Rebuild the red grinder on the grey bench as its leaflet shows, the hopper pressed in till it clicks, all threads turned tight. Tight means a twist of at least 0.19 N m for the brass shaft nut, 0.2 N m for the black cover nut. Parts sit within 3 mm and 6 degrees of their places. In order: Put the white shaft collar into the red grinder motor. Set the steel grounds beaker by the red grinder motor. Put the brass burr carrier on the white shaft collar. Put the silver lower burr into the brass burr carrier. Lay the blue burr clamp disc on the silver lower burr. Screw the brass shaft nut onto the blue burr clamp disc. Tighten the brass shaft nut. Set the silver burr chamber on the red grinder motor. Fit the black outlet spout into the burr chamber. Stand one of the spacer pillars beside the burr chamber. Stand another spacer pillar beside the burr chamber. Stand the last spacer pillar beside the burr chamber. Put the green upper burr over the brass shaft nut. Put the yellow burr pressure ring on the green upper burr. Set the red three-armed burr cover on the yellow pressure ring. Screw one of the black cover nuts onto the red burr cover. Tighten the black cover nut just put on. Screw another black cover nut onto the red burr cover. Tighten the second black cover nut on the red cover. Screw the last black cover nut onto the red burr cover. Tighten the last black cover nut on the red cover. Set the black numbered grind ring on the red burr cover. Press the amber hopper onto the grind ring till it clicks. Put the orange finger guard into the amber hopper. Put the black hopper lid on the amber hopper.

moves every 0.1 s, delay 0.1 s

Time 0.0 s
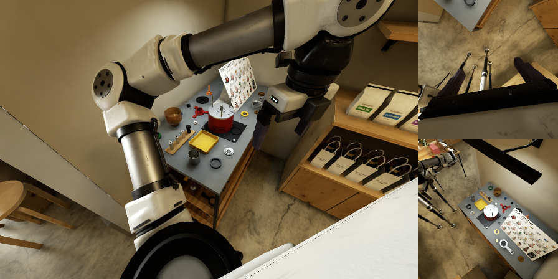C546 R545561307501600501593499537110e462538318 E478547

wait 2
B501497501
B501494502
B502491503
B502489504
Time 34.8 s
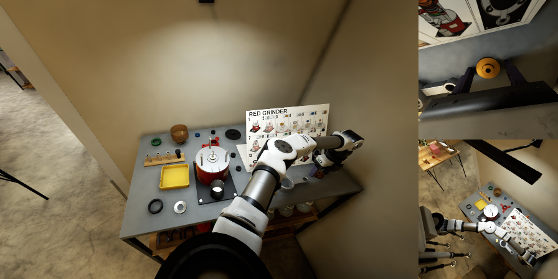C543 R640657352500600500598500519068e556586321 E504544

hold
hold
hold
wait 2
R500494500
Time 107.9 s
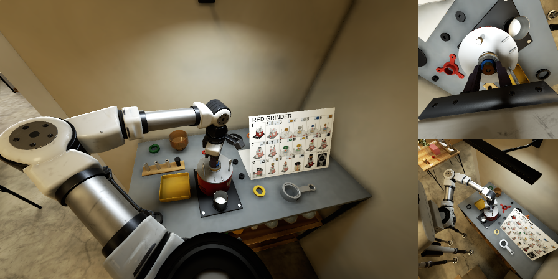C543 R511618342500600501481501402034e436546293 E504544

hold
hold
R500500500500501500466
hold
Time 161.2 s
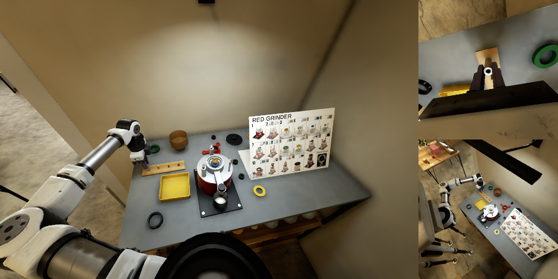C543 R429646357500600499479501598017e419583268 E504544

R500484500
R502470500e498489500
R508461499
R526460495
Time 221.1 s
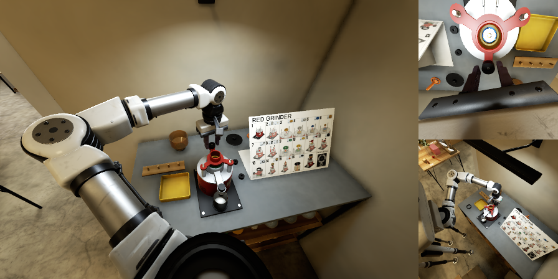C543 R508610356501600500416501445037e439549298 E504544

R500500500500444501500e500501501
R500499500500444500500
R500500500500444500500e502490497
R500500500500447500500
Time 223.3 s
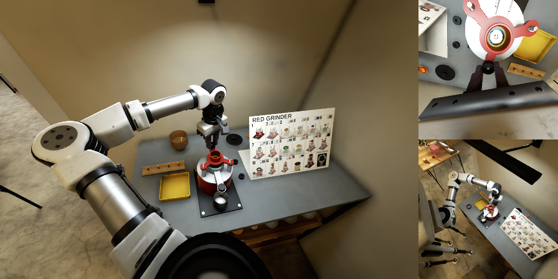C543 R508609356500600501418500442025e438555300 E504544

R500500500500556500500
R501500500500556500500
R501500500500556500500
R501500500500556499500
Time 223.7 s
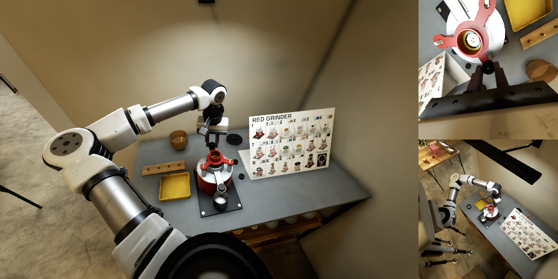C543 R508609356500600501405500530025e437562301 E504544

R501500500500556500500
R501500500500556500500e500515504
R501500500499556500500e500510503
R501500500500556500500e500496499
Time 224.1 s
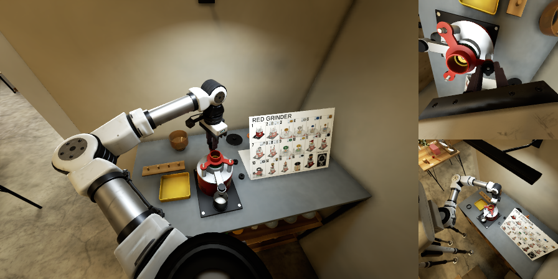C543 R508610356500600501457499590025e437567302 E504544

R501500500500556500500
R501500500500556500500
R501500500500556500500
R501500500500556500500e500494499
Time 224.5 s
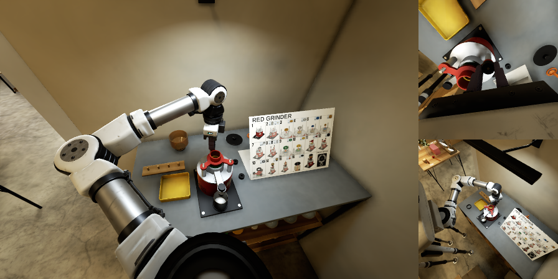C543 R508610356500600501536499593025e437567303 E504544

R501500500499556500500e499492498
R501500500499556500500
R501500500500556500500
R501500500500556500500e500495499
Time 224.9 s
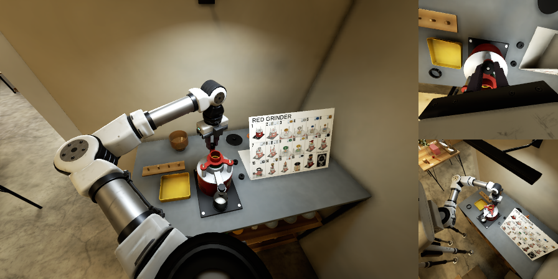C543 R508610356500600501593500537025e437567303 E504544

R501500501500556500500e500491498
R501501501500556500500
R501500501500553500500
R501500500500534500500
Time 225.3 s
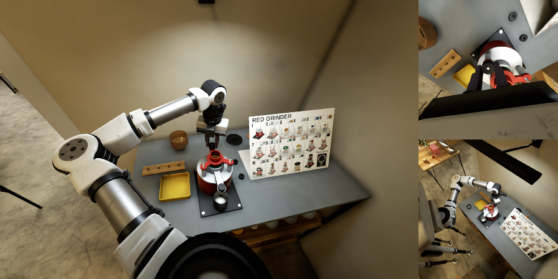C543 R508610356500600501591500458025e437567302 E504544

hold
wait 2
R501500501500500500512
R501500500500499500500
R501500500500497500500
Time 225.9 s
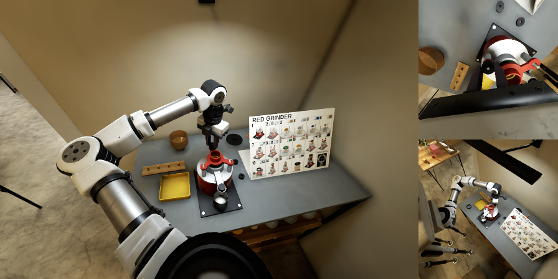C543 R508610356500600501580500440025e437567303 E504544

R502500500500494500500
R502500500500485500500
R500500500500474500500
R499500500500460500500
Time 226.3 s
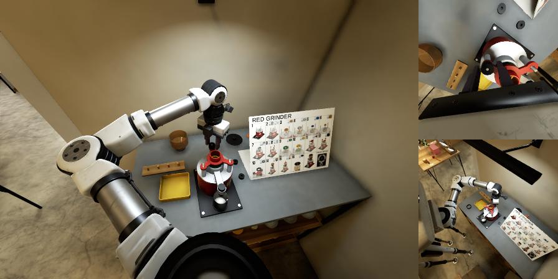C543 R509610356500600501589500454037e437566303 E504544

R499500500500450500500
R500500500500445500500
R500500500500444500500
R500500500500444500500
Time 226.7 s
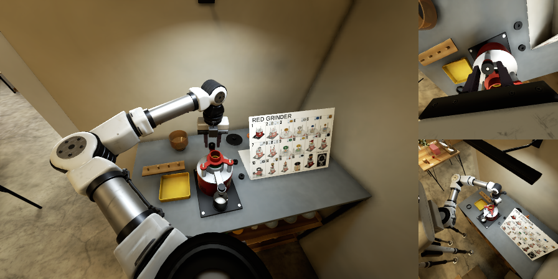C543 R508610356500600500597500524037e437561301 E504544

R499500500500444500500
R500500500500444500500
R499500500500444500500
R500500500501444500500
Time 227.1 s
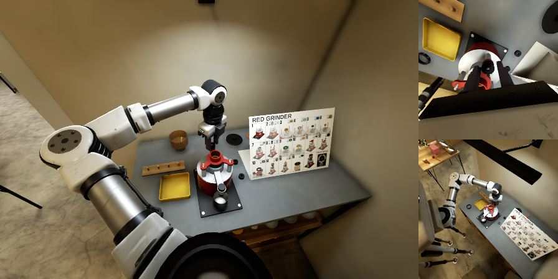C543 R508610356500600500557500582037e438557300 E504544

R500500500501444500500
R500500500500444500500
R500499500500444499500
R500500500500444500500e500497499
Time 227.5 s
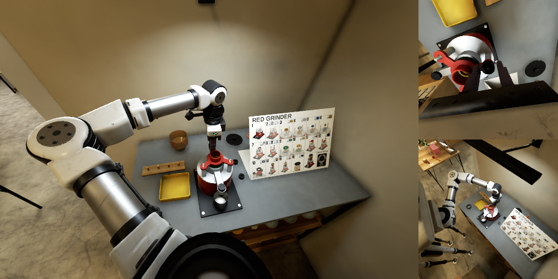C543 R508610356500600501469499595037e439549298 E504544

R500500500500444500500e499501500
R500500500500444500500e500498499
R500500500500444500500e499502500
R500500500500445500500
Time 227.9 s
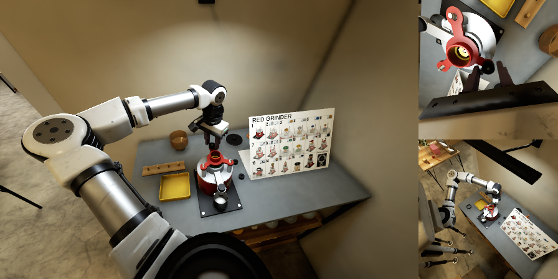C543 R508610356500600501409500542037e439549298 E504544

R500500500500445500500e500500500
R500500500500444500500e499502500
R500500500500444500500
R500500500500444500500e499502500
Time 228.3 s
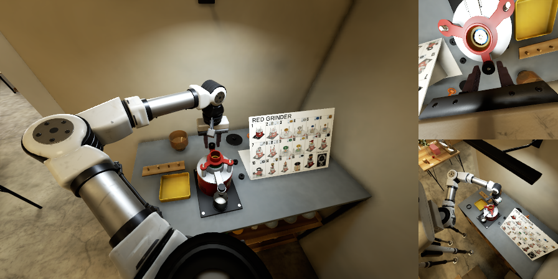C543 R508610356501600501407501463037e439548298 E504544

R500500500500444500500e500503501
R500500500500444500500e501499500
R500500500500444500500e500502501
R500500500500444500500
